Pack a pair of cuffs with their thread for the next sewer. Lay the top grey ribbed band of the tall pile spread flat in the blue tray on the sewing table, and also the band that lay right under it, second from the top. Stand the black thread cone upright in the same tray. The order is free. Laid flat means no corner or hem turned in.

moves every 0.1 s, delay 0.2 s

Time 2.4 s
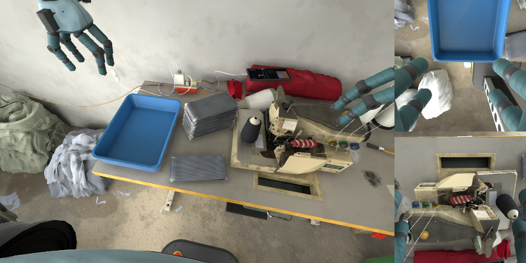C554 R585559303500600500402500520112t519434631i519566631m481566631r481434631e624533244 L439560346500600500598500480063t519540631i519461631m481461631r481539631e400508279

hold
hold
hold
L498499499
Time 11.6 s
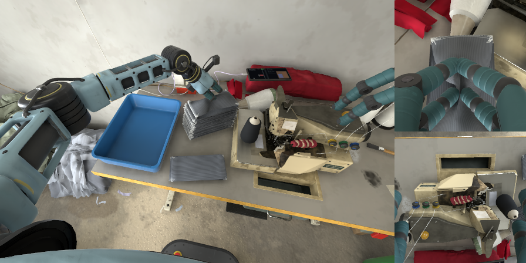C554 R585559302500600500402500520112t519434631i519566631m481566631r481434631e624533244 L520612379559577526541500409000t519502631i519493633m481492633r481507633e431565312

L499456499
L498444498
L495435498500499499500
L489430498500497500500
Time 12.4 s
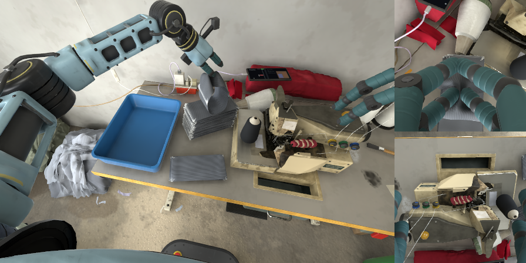C554 R585559302500600500402500520112t519434631i519566631m481566631r481434631e624533244 L516583378558577529544500410000t519502631i519493633m481492633r481507633e427554313

L427493493499476500500
L424502492499474500500
L423505492499474500500
L423507492499473500500
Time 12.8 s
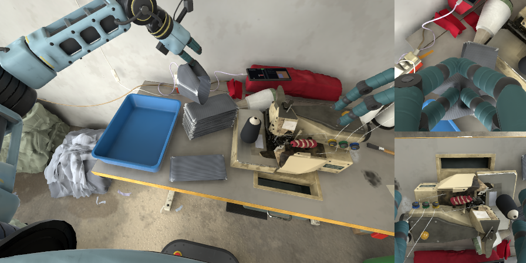C554 R585559302500600500402500520112t519434631i519566631m481566631r481434631e624533244 L497574377550576541563500422000t519502631i519493633m481492633r481507633e414550308

L423507492500474500500
L423507492500474500500
L424509492500474500500
L426512492499475500500
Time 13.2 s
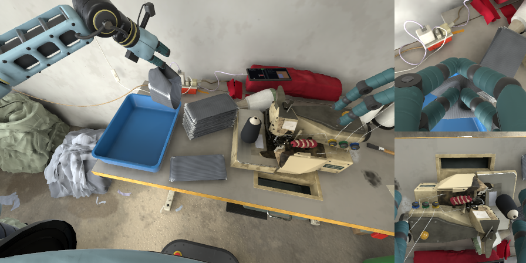C554 R585559302500600500402500520112t519434631i519566631m481566631r481434631e624533244 L473576375537576553582500443000t519502631i519493633m481492633r481507633e398550297

L435520493499480501500
L445528494499485501500
L458532495499490501500
L469530496
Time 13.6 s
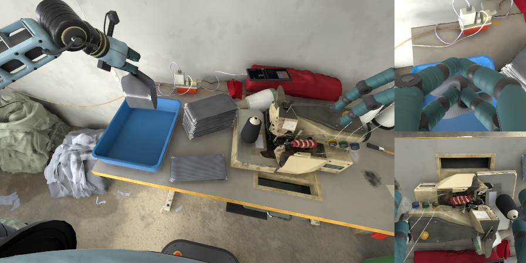C554 R585559302500600500402500520112t519434631i519566631m481566631r481434631e625533244 L450580374523576561594499465000t519502631i519493633m481492633r481507633e388550285

L482520497500497500500
hold
L497503498
hold
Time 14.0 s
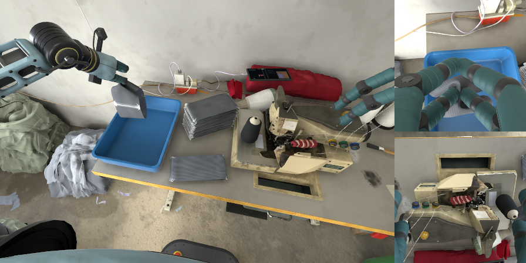C554 R585559302500600500402500520112t519434631i519566631m481566631r481434631e625533244 L441589373519576562596499472000t519502631i519493633m481492633r481507633e384551278

hold
hold
hold
hold
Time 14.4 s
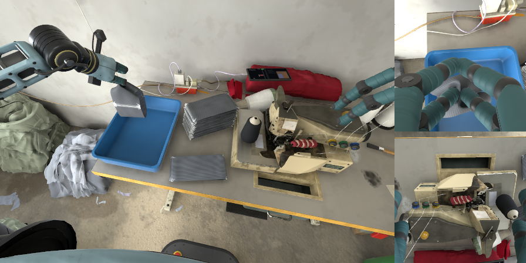C554 R585559302500600500402500520112t519434631i519566631m481566631r481434631e625533244 L440590373519576562596499472000t519502631i519493633m481492633r481507633e384551277

hold
hold
hold
hold
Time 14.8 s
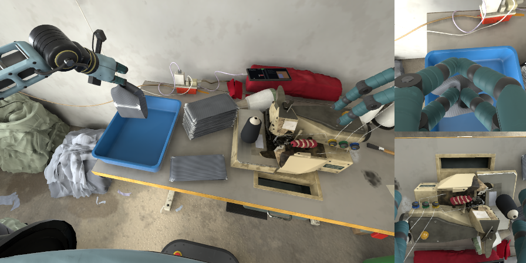C554 R585559302500600500402500520112t519434631i519566631m481566631r481434631e625533244 L440590373519576562596499472000t519502631i519493633m481492633r481507633e384551277

hold
hold
L500502499
L500514498500503501500
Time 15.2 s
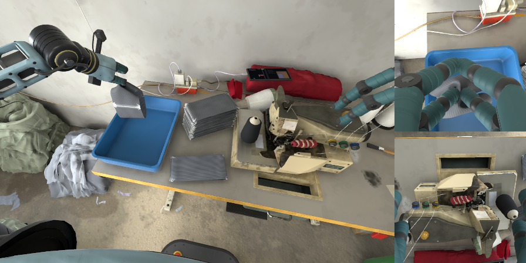C554 R585559302500600500402500520112t519434631i519566631m481566631r481434631e625533244 L440590373519576562596499472000t519502631i519493633m481492633r481507633e384551277

L500528497500506501500
L500541497500507501500
L500549497500507501500
L500552497
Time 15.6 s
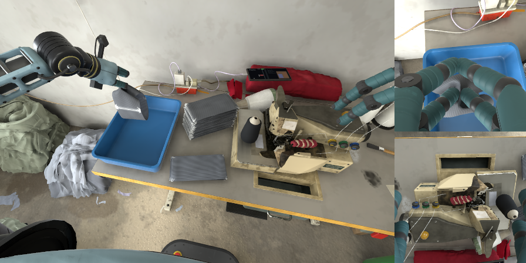C554 R585559302500600500402500520112t519434631i519566631m481566631r481434631e625533244 L440595372520577561595500469000t519502631i519493633m481492633r481507633e384552277

L500553498
L500553498e504508507
L500552498
L500548498
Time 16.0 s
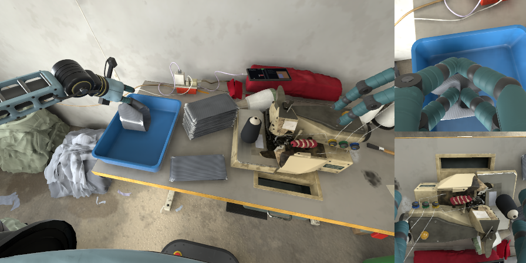C554 R585559302500600500402500520112t519434631i519566631m481566631r481434631e625533244 L440611372523577560593500464000t519502631i519493633m481492633r481507633e384554277

L500541498t500471479i500543464m500545462
L500528498t500481486i500534475m500535474r500466475
Lt500501496i500509492m500511491r500490492
Lt500516500i500490498m500491497r500510498
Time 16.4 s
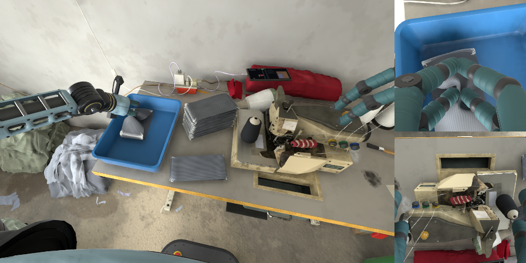C554 R585559302500600500402500520112t519434631i519566631m481566631r481434631e625533244 L440626372523577560593500464000t519502631i519493633m481492633r481507633e386557280

L500501499t500516500i500487499m500488498r500513498
Lt500512501i500487501m500487499r500514499
Lm500492501r500508501
Lm500497500r500502500
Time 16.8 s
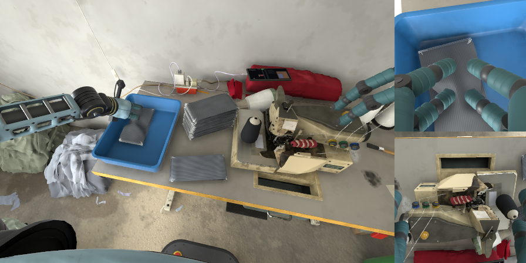C554 R585559302500600500402500520112t519434631i519566631m481566631r481434631e625533244 L440628372523577560593500464015t519517631i519486630m481485631r481515631e386558281

hold
Lm500501500r500499500
hold
hold
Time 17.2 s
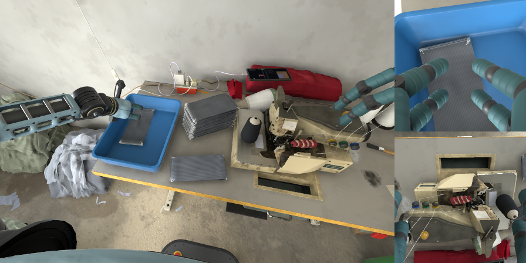C554 R585559302500600500402500520112t519434631i519566631m481566631r481434631e625533244 L440628372523577560593500464022t519519631i519481631m481480631r481520631e386559281

L503486499500501500500t500506500i500494500m500495500r500505500
L508472500500504500500
L517458501500507500500
L527452501500511500500i500498500
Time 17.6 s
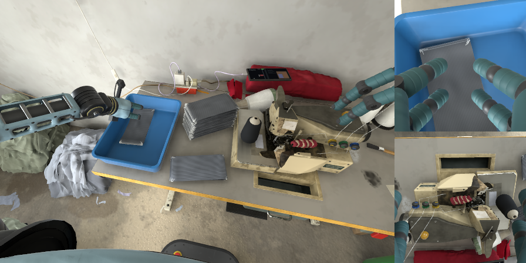C554 R585559302500600500402500520112t519434631i519566631m481566631r481434631e625533244 L441627372523577560593500464028t519522631i519478631m481478631r481522631e386558280

L541455503500515500500
L554462503500519500500
L563469504500521500500
L567472505500522499500
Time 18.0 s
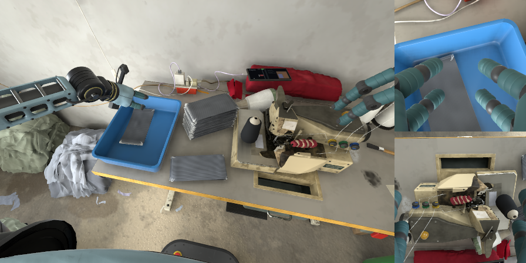C554 R585559302500600500402500520112t519434631i519566631m481566631r481434631e625533244 L450613373530577557588501453034t519525631i519475631m481475631r481525631e386556282

L568474505500523499500e529500535
L569475504500523499500e533499536
L569476504501523499500e537499536
L569478504501523499500e541498536
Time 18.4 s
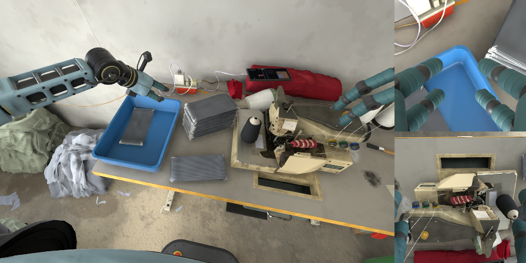C554 R585559302500600500402500520112t519434631i519566631m481566631r481434631e625533244 L470605374542577548575500433034t519525631i519475631m481475631r481525631e393557291

L570481504501521499500e546500535
L570486504500520500500
L567493504500516500500
L562498504501513500500
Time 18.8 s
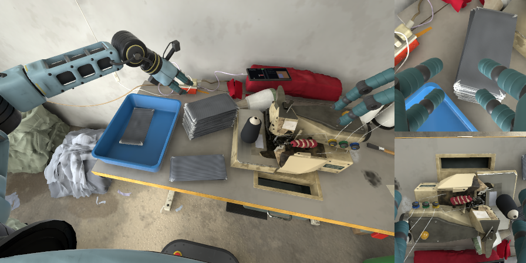C554 R585559302500600500402500520112t519434631i519566631m481566631r481434631e624533244 L492598376553577536556500417034t519525631i519475631m481475631r481525631e405556302

L552502503501510499500
L542504502501508499500
L526503501
L514502500
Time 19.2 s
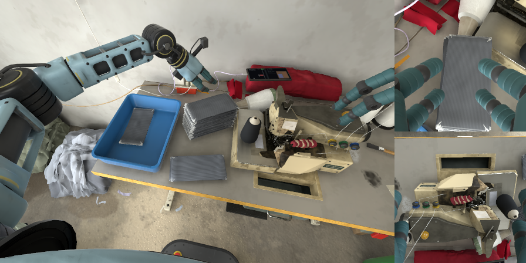C554 R585559302500600500402500520112t519434631i519566631m481566631r481434631e624533244 L511598377558577528543500410034t519525631i519475631m481475631r481525631e420557310

hold
hold
hold
hold
